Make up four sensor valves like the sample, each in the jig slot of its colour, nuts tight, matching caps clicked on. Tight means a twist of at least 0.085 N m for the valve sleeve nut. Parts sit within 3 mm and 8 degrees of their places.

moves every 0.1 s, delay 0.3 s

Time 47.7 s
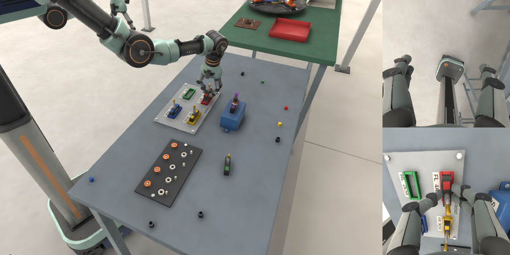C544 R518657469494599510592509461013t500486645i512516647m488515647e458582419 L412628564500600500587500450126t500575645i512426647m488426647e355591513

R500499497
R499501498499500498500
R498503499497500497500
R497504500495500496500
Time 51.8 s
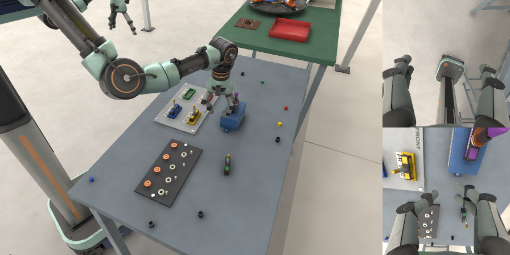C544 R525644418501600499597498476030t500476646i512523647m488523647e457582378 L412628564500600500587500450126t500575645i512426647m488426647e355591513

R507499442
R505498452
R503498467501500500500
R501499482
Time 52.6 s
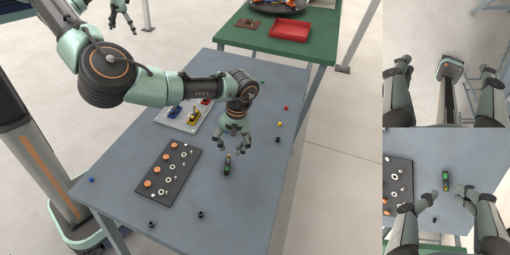C544 R531645377500600501598500482030t500476646i512523647m488523647e460561350 L412628564500600500587500450126t500575645i512426647m488426647e355591513

hold
hold
hold
R497498501
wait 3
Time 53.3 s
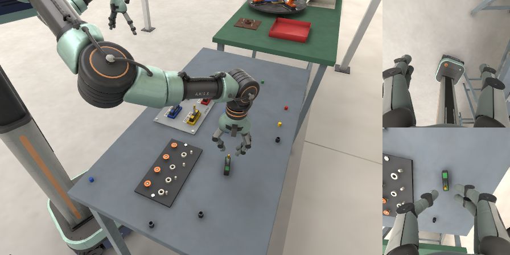C544 R531645377500600501598500482030t500476646i512523647m488523647e460561350 L412628564500600500587500450126t500575645i512426647m488426647e355591513

R499505500500499500500
R499513500
R499523500
R499531500
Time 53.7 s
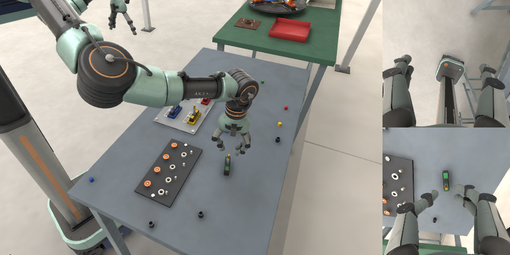C544 R531646377500600500598500482030t500476646i512523647m488523647e460561350 L412628564500600500587500450126t500575645i512426647m488426647e355591513

R498530500
R499523500t500505500i500495500m500496500
R499516500t500506500m500495500
R498511500t500506500i500495500m500495500
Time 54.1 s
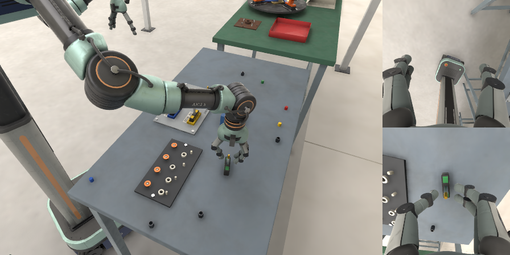C544 R531658377500600501598500483030t500476646i512523647m488523647e459570358 L412628564500600500587500450126t500575645i512426647m488426647e355591513

R498504500499500500500t500506500i500494500m500495500
Rt500506500i500495500m500495500
Rt500506500i500494500m500495500
R499499500t500503499i500497499m500498499
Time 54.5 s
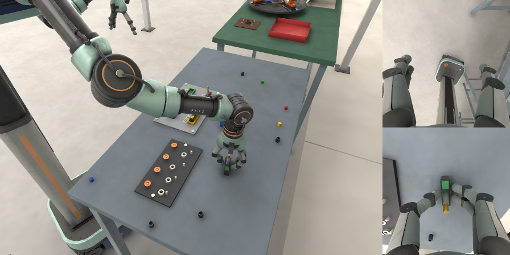C544 R531664377500600500598500483019t500482646i512518647m488518647e460572362 L412628564500600500587500450126t500575645i512426647m488426647e355591513

Rt500507496i500494497m500495497
Rt500512494i500490496m500491496
R499497500t500514494i500489496m500490497
R499491502
R498484506
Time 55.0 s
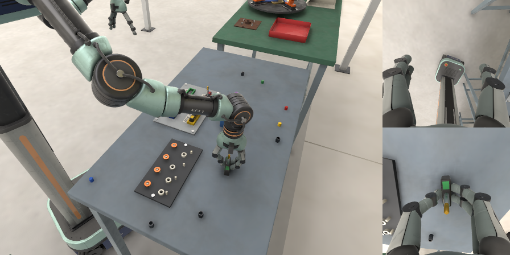C544 R531664377500600500599500483014t500485646i512516647m488516646e460573363 L412628564500600500587500450126t500575645i512426647m488426647e355591513

R497480519501499500500
R496479533501499501500
R495481547501500501500
R493481558502501502500
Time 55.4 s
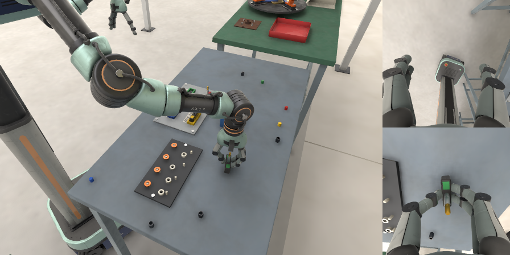C544 R531659379500600500599500483013t500485645i512515647m488516647e459571360 L413628564500600500587500450126t500575645i512426647m488426647e355591513

R490481562502501502500
R488482561502502502500
R485485562502504502500
R483489561502505502500
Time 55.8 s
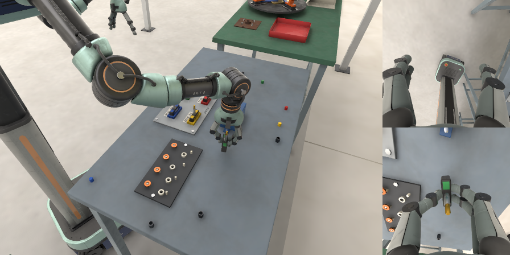C544 R529652401498600502598503483013t500485645i512515647m488516647e459576368 L412628564500600500587500450126t500575645i512426647m488426647e355591513

R481497560502506502500
R479503560503506502500
R476506561503506502500
R474505558502506501500
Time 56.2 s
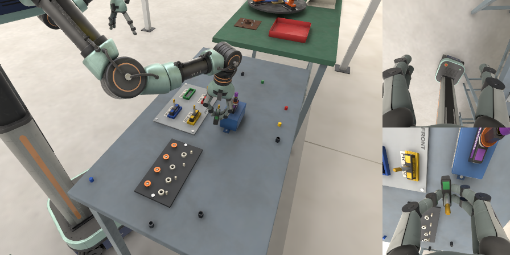C544 R522646428495600505597506477013t500485645i512515647m488516647e457584385 L412628564500600500587500450126t500575645i512426647m488426647e355591513

R472505557502507501500
R471506555503507501500
R471509551503506501500
R473511543502505501500
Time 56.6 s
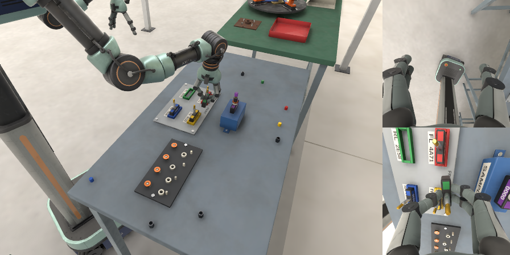C544 R513649451493599509595509469013t500485645i512515647m488516647e452588399 L412628564500600500587500450126t500575645i512426647m488426647e355591513

R480510531501504501500
R488507518
R494504507501501500500
hold
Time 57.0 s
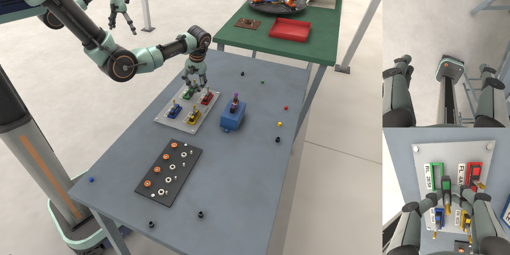C544 R501653473492599513591512461013t500485645i512515647m488516647e444590415 L412628564500600500587500450126t500575645i512426647m488426647e355591513

hold
hold
hold
hold
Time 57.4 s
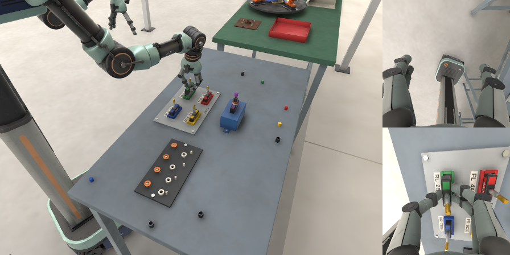C544 R498656479492599514590513459013t500485645i512515647m488516647e442590419 L412628564500600500587500450126t500575645i512426647m488426647e355591513

hold
hold
hold
R500499498
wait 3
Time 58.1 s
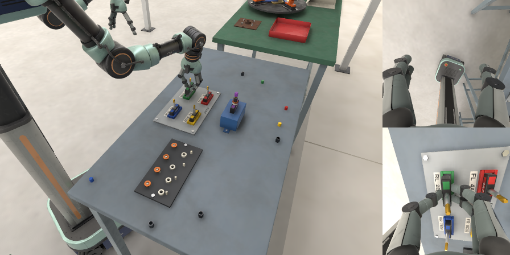C544 R498656478492599514590513459013t500485645i512515647m488516647e442590419 L412628564500600500587500450126t500575645i512426647m488426647e355591513

R499500500499500500500t500512495m500490496
R498501501497501499500
R498502502496501498500
R499503501498501499500
R499503500
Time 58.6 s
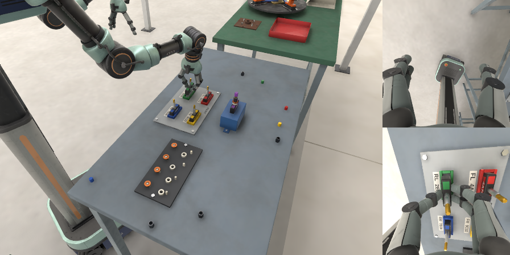C544 R498656478492599513590513459013t500485645i512515647m488516647e442590419 L412628564500600500587500450126t500575645i512426647m488426647e355591513

R499502499
R500501498
R500500497
R500500497499500499500
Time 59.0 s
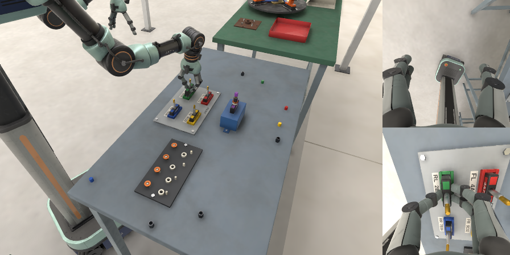C544 R498658479494599510590510457013t500485645i512515647m488515646e442590421 L412628565500600500587500450126t500575645i512426647m488426647e355591513

R498502499498500497500
R497503500497500496500
R498504501495500496500
R498504502493500497500
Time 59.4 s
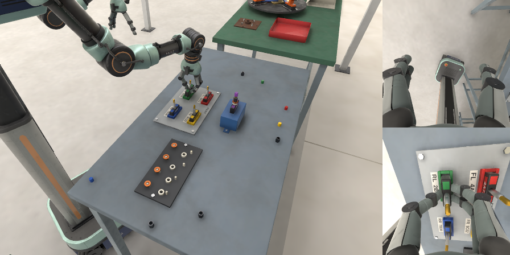C544 R498658478495599509590509457013t500485645i512515647m488515646e441590421 L412628564500600500587500450126t500575645i512426647m488426647e355591513

R498504502493500498500
R498504502494500498500
R499501501496500498500
R499499500
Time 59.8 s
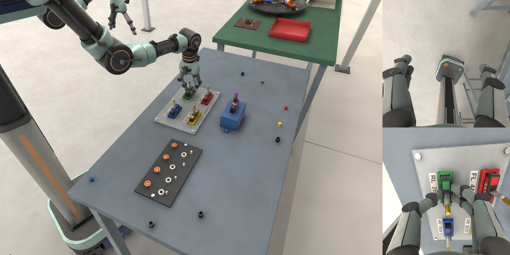C544 R498660479499600502590501457013t500485645i512515647m488515646e440589424 L412628564500600500587500450126t500575645i512426647m488426647e355591513

hold
hold
Rt500507498i500494498m500494498
Rt500501500i500499500m500499500
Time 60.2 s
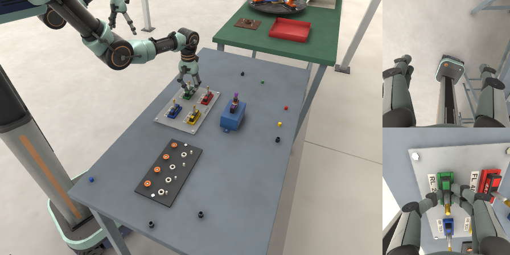C544 R498662479502600496590497457013t500485645i512515647m488515646e440588428 L412628564500600500587500450126t500575645i512426647m488426647e355591513

Rt500499500i500501500m500501500
Rt500498500i500503500m500503500
Rt500497500i500504500m500504500
Rt500495500i500505500m500505500
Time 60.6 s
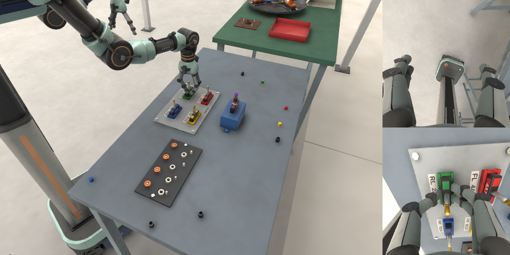C544 R498662479502600496590497457015t500484646i512516647m488516647e440588428 L412628564500600500587500450126t500575645i512426647m488426647e355591513

Ri500503500m500503500
Rm500501500
hold
hold
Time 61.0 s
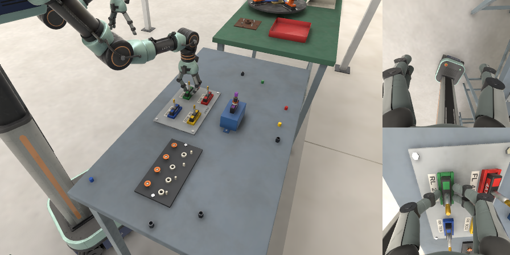C544 R498662479502600496590497457023t500480646i512521647m488521647e440588428 L412628564500600500587500450126t500575645i512426647m488426647e355591513

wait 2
R499495499
R499488499
R499477499
R499463499501500500500
R499459499502501501500
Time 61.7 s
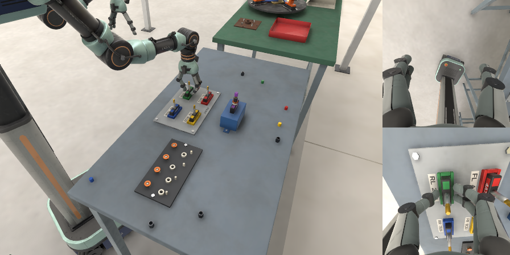C544 R498661479502600496590497457026t500478646i512521647m488521647e440588428 L412628564500600500587500450126t500575645i512426647m488426647e355591513

R499468499503501502500
R500481499
R500492499501500501500
hold
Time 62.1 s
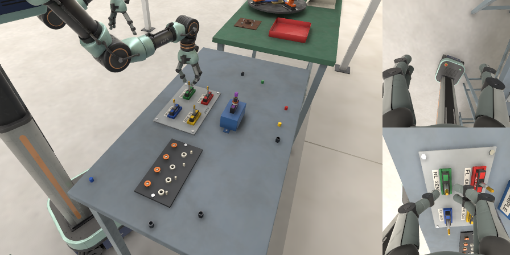C544 R497646479501600498590498456026t500478646i512521647m488521647e438589426 L412628564500600500587500450126t500575645i512426647m488426647e355591513

hold
hold
B501501498
B503505489
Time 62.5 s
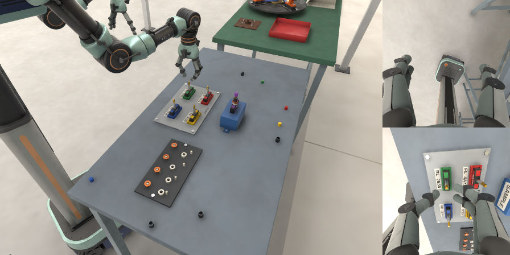C544 R498643479500600500590500456026t500478646i512521647m488521647e439589425 L412628564500600500587500450126t500575645i512426647m488426647e355591513

B507511477
B512518465
B516523453
B519527444
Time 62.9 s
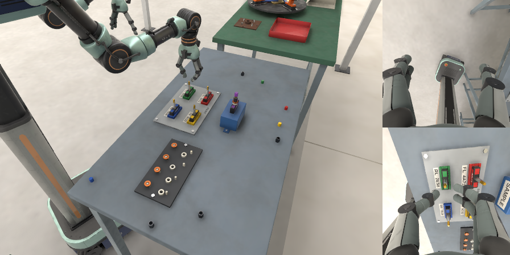C544 R498643477500600500589500454026t500478646i512521647m488521647e439589425 L415627564500600500586500448126t500575645i512426647m488426647e356591514

B521531435
B524534429
B525534427
B525535426
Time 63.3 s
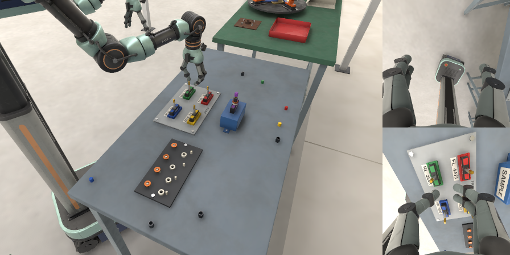C544 R503643469500600500581500441026t500478646i512521647m488521647e436589426 L433628568500600500577500436126t500575645i512426647m488426647e366591525

B525535425
B525534427
B523531434
B519527442
